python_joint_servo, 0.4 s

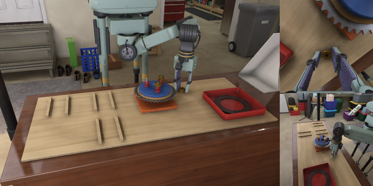R joints -72 115 79 96 64 97 17, 688 153 31, 0 0 -100, -72 -69 0, 34. Torso joints 603. Base. Camera 1520 -257 520, -84 21 -50, 24 97 1
arm.servo_j([-1.250, 2.002, 1.383, 1.684, 1.117, 1.692, 0.301])
arm.gripper.move(0.034)
torso.move(0.603)
base.move(0.000, 0.000, 0.000)

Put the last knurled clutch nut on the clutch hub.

arm.servo_j([-1.249, 2.001, 1.385, 1.685, 1.119, 1.690, 0.299])
arm.gripper.move(0.016)
